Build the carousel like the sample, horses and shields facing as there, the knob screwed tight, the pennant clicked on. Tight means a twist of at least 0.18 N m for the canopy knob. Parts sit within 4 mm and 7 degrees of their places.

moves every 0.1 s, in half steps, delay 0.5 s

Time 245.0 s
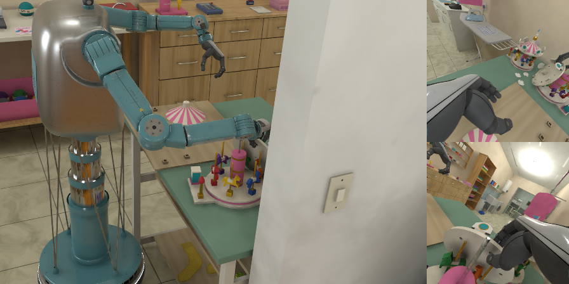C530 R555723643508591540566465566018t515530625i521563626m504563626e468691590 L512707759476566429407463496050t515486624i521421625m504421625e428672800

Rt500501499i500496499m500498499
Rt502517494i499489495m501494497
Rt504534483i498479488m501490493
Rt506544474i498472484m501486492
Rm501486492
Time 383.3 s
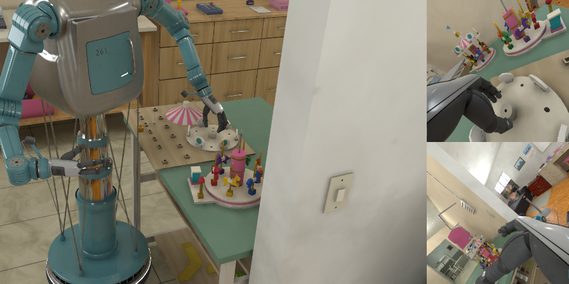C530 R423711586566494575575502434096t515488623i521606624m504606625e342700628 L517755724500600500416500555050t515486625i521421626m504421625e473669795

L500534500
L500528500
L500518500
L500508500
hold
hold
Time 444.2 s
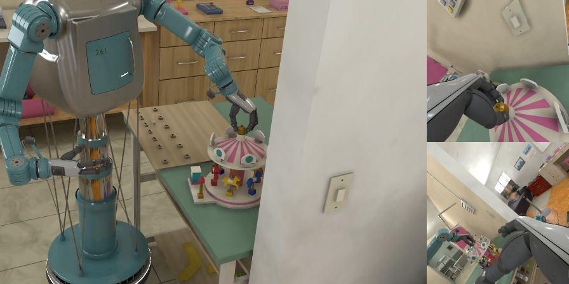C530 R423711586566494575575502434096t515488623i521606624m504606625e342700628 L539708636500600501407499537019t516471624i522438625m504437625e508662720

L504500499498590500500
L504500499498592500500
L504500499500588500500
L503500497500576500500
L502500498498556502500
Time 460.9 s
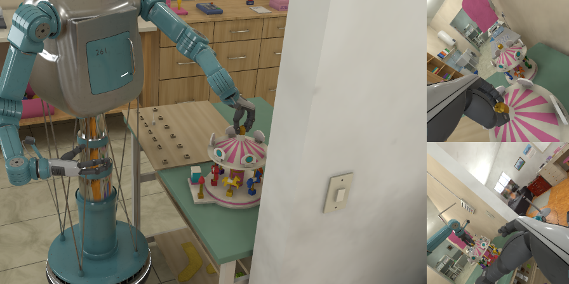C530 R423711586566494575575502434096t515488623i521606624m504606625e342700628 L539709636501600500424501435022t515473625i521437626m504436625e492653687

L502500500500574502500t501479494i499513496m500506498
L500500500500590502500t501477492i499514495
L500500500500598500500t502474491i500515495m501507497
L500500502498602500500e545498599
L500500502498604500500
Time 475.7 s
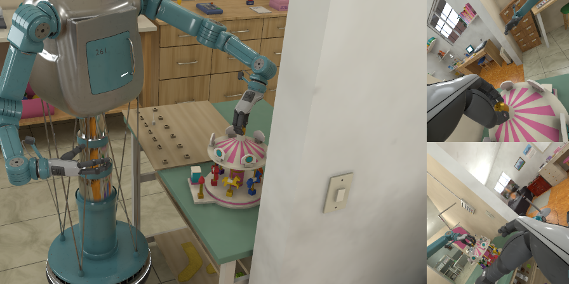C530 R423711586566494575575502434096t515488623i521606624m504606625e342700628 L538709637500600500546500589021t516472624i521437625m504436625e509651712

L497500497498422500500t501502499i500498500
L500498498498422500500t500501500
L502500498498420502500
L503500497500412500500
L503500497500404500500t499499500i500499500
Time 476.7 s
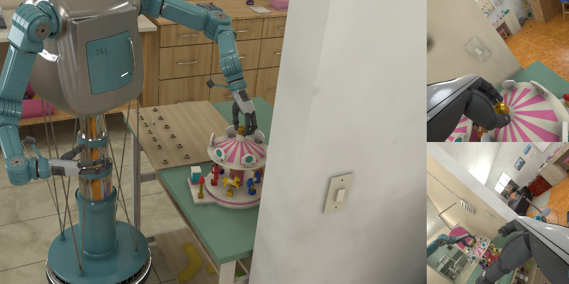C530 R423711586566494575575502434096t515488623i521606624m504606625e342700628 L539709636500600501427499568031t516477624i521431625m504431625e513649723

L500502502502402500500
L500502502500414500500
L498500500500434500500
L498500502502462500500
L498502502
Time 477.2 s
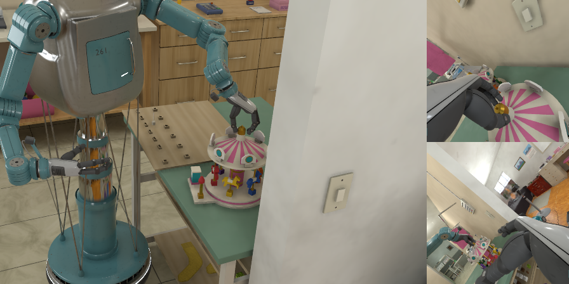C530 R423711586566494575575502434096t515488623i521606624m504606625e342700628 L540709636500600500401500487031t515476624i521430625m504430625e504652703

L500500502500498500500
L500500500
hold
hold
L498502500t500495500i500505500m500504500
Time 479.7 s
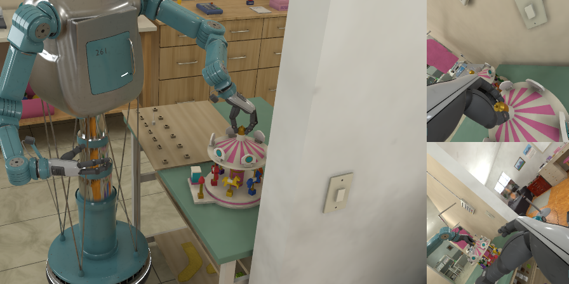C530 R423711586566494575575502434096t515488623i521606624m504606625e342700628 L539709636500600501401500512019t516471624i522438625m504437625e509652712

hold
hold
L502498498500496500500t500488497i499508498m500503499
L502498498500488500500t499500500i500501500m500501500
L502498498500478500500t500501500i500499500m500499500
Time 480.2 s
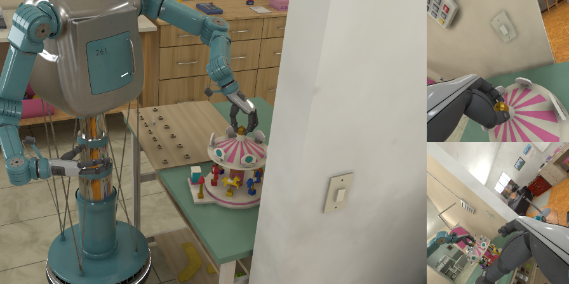C530 R423711586566494575575502434096t515488623i521606624m504606625e342700628 L539709636500600500407500537019t517471624i522438625m504437625e511651719

L502498500500464500500t500501500i500498500m500498500
L500500500500444500500t501501500i500497500m500497500e483500451
L502500502500428500500t501501500i500497500m500497500
L502500500500426500500t501503500i500497500m500497500
L500500500500432500500
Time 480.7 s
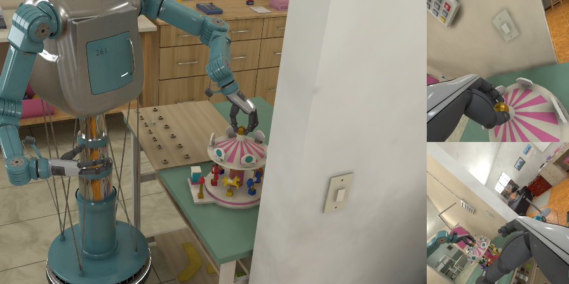C530 R423711586566494575575502434096t515488623i521606624m504606625e342700628 L539709636500600500405500532021t517473625i522437626m504437625e511651718

L500500502500438500500t500501500i500497500m500498500
L500500502500440500500t499500500
L500500500502442500500t498499500i499498500
L500500500502448500500m501499500e450478431
L498500500502466500500
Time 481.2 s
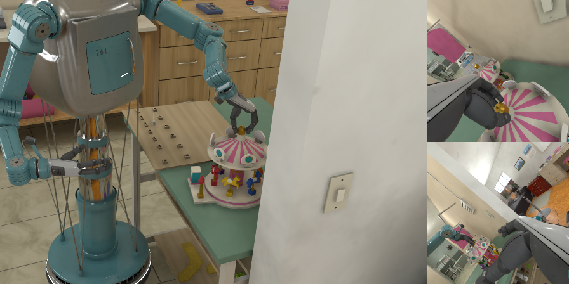C530 R423712586566494575575502434096t515488623i521606624m504606625e342700628 L539709636500600499404499473029t517477625i522433625m503433625e504652702

hold
hold
L502500502
hold
hold
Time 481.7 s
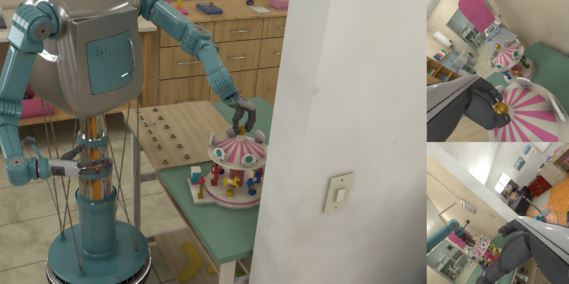C530 R423712586566494575575502434096t515488623i521606624m504606625e342700628 L539709636499600500424500435031t516476625i521431625m504431625e495650688

Lt500496500i500503500m500502500
Lt500494500i500505500m500504500
Li500505500m500504500
Li500505500m500504500
Lt500500499m500504500
L500502500t500491497i500505498m500502499
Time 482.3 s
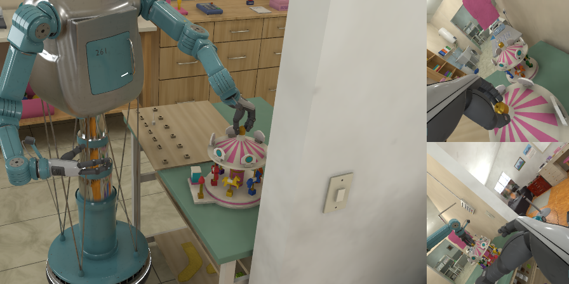C530 R423711586566494575575502434096t515488623i521606624m504606625e342700628 L539709636500600500426500433030t516476625i521431625m504431625e492649686

L500504500t501481494i499510496m500504498
L500506500t502474491i499514495m500506497
L500506500t502476492
L500506502
hold
hold
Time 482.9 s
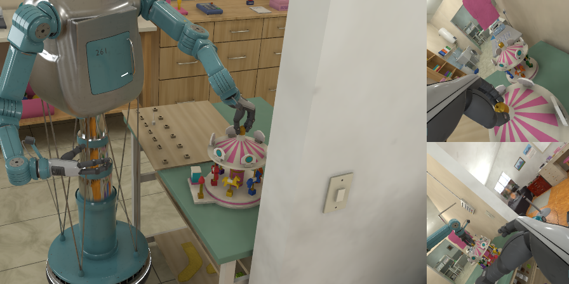C530 R423711586566494575575502434096t515488623i521606624m504606625e342700628 L539709636500600500426500433022t516472624i521437625m504435625e492649686

hold
hold
L500506502500502500500
L500506502500516500500
L500506502500530500500
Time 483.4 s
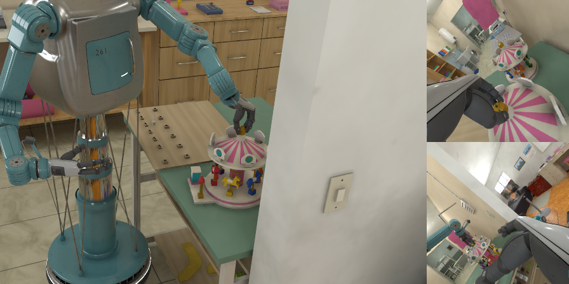C530 R422712586566494575575502434096t515488623i521606624m504606625e342700628 L539709636500600500426500433020t515470624i521437625m504435624e492649686

L502506502500538500500
L502506502500540500500
L502506502500540502500
L502506502500540502500
L502506502500540500500
L502506502500540500500
L502506502500540500500
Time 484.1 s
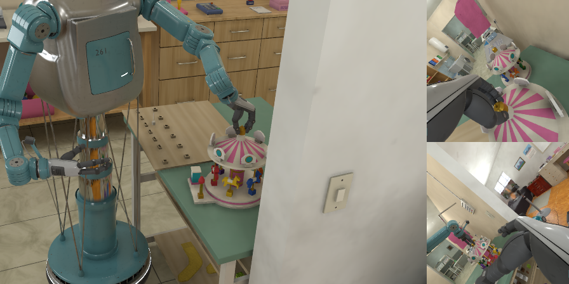C530 R422711586566494575575502434096t515488623i521606624m504606625e342700628 L539709636501600500414500449020t516470624i521437625m504436624e499652695

L502506502500540500500
L502506502500540500500
L502506502500538502500
L502506502500526502500
hold
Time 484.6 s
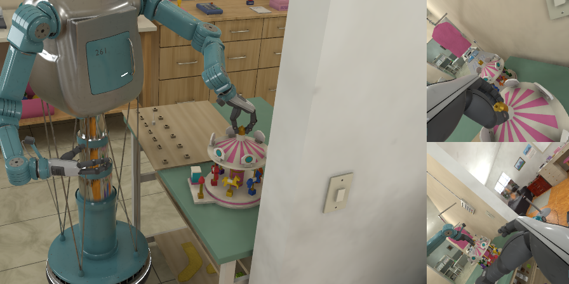C530 R422711586566494575575502434096t515488623i521606624m504606625e342700628 L539709636500600500402500482020t516471624i521437625m504436624e506652705

hold
L504506501500502500500
L502506502500516500500
L502506500500530500500
L502506500500538500500
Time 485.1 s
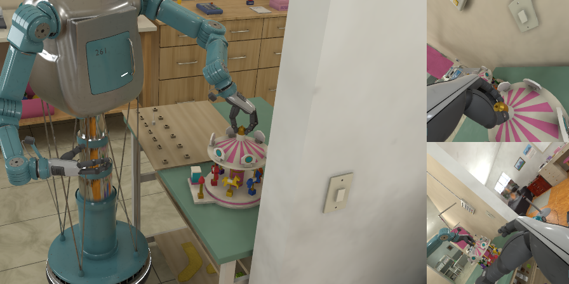C530 R422711586566494575575502434096t515488623i521606624m504606625e342700628 L539709636500600500401500511020t516471624i521437625m504436624e509652712

L502506500500540500500
L502506500500540500500
L502504500500540500500
L502504500500540502500
L502506500500540502500
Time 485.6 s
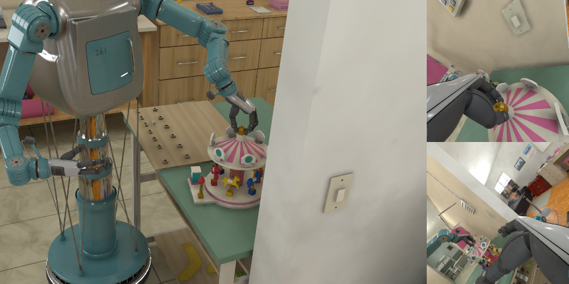C530 R422711586566494575575502434096t515488623i521606624m504606625e342700628 L539709636500600500402500521020t516471624i521437625m504436624e510652715

L502506500500542500500
L502504500500542500500
L502504500500540500500
L502504500500538500500
L502504498498524500500
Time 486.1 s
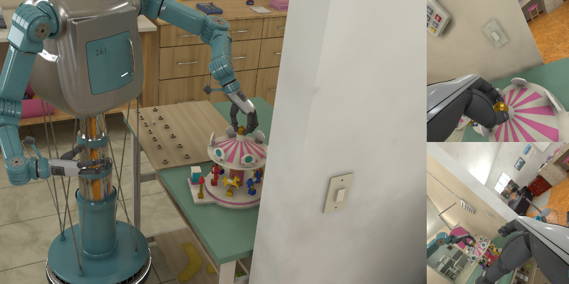C530 R422711586566494575575502434096t515488623i521606624m504606625e342700628 L538709636500600500416500554020t516471624i521437625m504436624e512652722

L502504498498510500500
hold
hold
L502504498500504500500
L502506498500516500500
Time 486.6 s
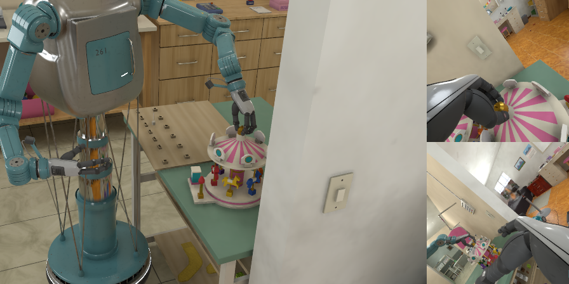C530 R422711586566494575575502434096t515488623i521606624m504606625e342700628 L538709636500600500439500579020t516471624i521437625m504436624e513651727

L502506500500530500500t500477492
L502504500500538500500
L500504500500540500500
L500504500500540500500
L502506500500540500500
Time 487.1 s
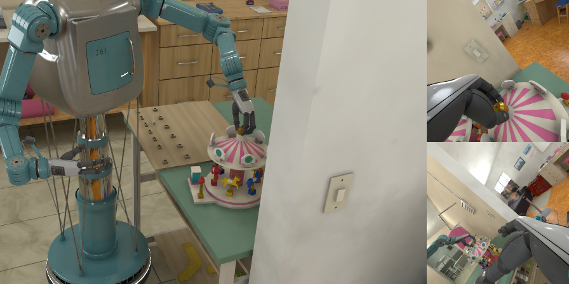C530 R422711586566494575575502434096t515488623i521606624m504606625e342700628 L538709636500600500444500583020t516471624i521437625m504436624e514650728

L502506500500542500500
L500506500500542500500
L500504498500540500500
L500504498500540500500
L500506498500540500500
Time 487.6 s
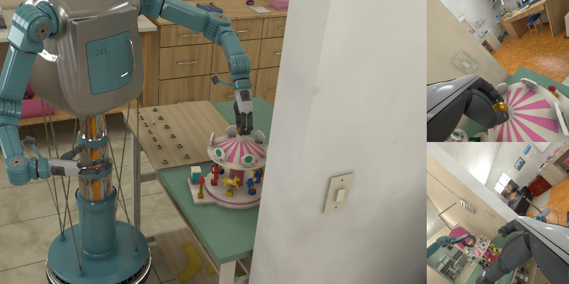C530 R422711586566494575575502434096t515488623i521606624m504606625e342700628 L538709637500600500474500597019t515471624i521437625m504436624e514650728

L502506498500538500500
L500506498500526500500
hold
hold
hold
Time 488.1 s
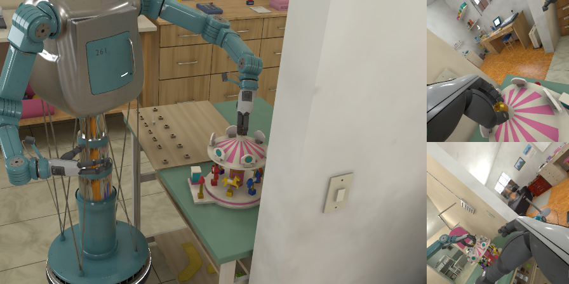C530 R423711586566494575575502434096t515488623i521606624m504606625e342700628 L538709637500600500506500600019t515471624i521437625m504436624e513652725

L500504498502508500500
L500504498502522500500
L500504500500532500500
L500506500500534500500
L500506498500528500500
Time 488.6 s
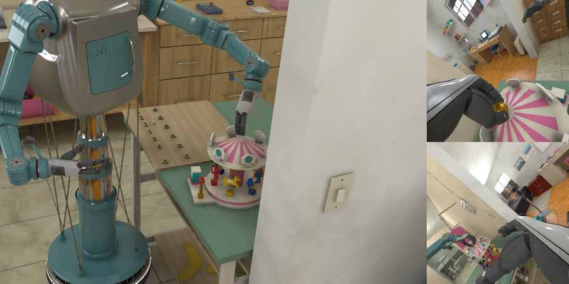C530 R422711586566494575575502434096t515488623i521606624m504606625e342700628 L538709637500600500524500597019t515471624i521437625m504436624e512652720

hold
L500504498
L500504498500502500500
hold
hold
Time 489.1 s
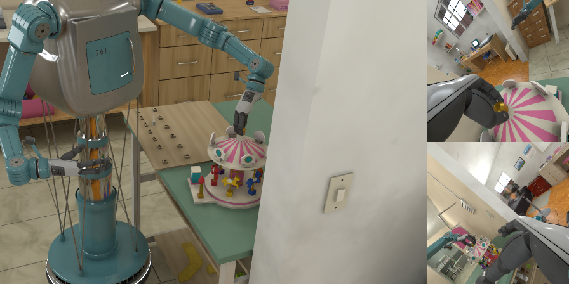C530 R422711586566494575575502434096t515488623i521606624m504606625e342700628 L538709637500600500543500590019t515471624i521437625m504436624e509651712

L500500500
hold
hold
hold
L500504498500496500500t501481494i499512496
L499504496500490500500t500492498i500505498m500502499
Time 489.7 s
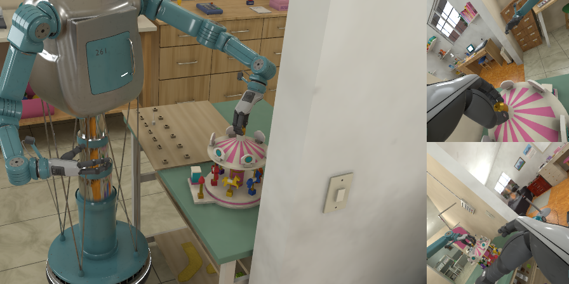C530 R422711586566494575575502434096t515488623i521606624m504606625e342700628 L538709637500600500547500588020t515471624i521437625m504436624e509651711

L501504496500478500500t500501500i500499500m500499500
L502504498500464500500
L502504498500444500500t500501500i500498500m500498500
L500502498500426500500t501501500i500498500m500497500
L500500498498420500500t501502500i500497500m500497500
L499498496498420500500
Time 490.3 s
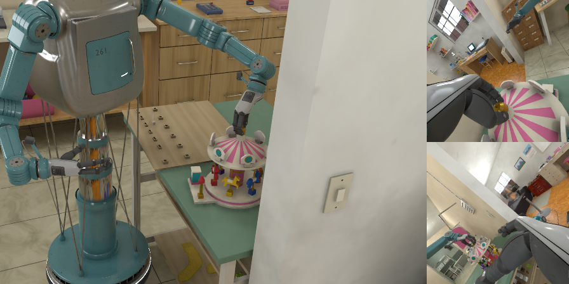C530 R423711586566494575575502434096t515488623i521606624m504606625e342700628 L538709637500600500544500590020t515471624i521437625m504436624e509652712

L499498496498418502500i500497500e496522519
L500500498500410502500t500501500e484548502
L504500499500402500500
L506498499500396498500m500499501
L504498499500394498500
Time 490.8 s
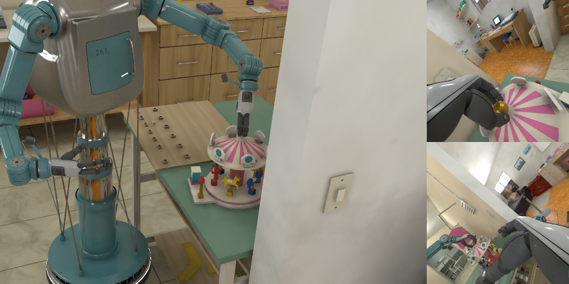C530 R423711586566494575575502434096t515488623i521606624m504606625e342700628 L538710637500600501494499600027t515474624i521434625m504433624e513652726

L502500500500394498500
L502500500502402500500
L502500502502420500500
L500500502502444500500
L500502502502472500500
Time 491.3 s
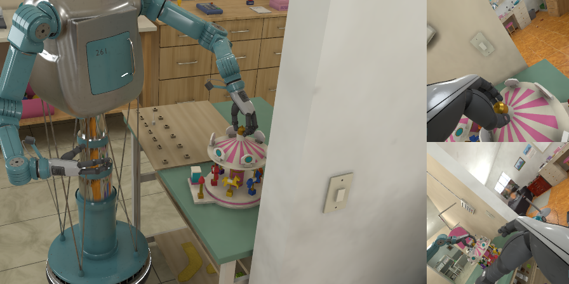C530 R423711586566494575575502434096t515488623i521606624m504606625e342700628 L539710636499600500424499565030t515476624i522431625m504431625e510659725

hold
L500500500
L498500500500500500500
hold
hold
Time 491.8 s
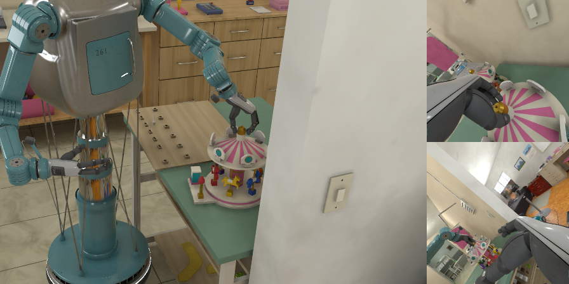C530 R423712586566494575575502434096t515488623i521606624m504606625e342700628 L539709636500600499400500492030t515476624i522431625m504431625e503662707

hold
Lt500496500i500504500m500505500
Lt500495500
Li500504500m500505500
Lt500501500i500504500m500505500
Li500504500m500501500
L502502500t500497499i500501500m500501499
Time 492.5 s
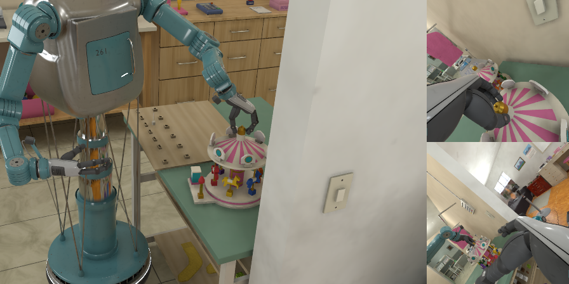C530 R423711586566494575575502434096t515488623i521606624m504606625e342700628 L539709636500600500400500491030t515476624i522431625m504431625e503662707

L500506498t501487497i499505498m500503498
L498506498t501481495i499508497m500505498
L500506500
L500506500t502482495i499510497m501507498
Lt502480494i499511497
